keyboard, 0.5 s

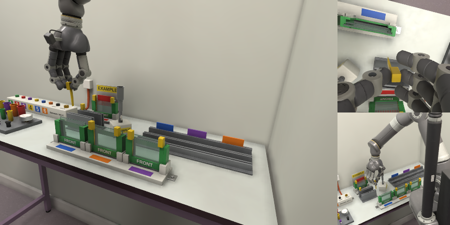R -324 123 660, -12 99 3, -97 -13 23, 11, tips 0 -16 175, 30 12 177, 0 18 178, -30 13 177. Camera 328, 2 30 95, 100 -7 0

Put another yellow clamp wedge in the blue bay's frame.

> d30 r10 s59 i1 q50 x11
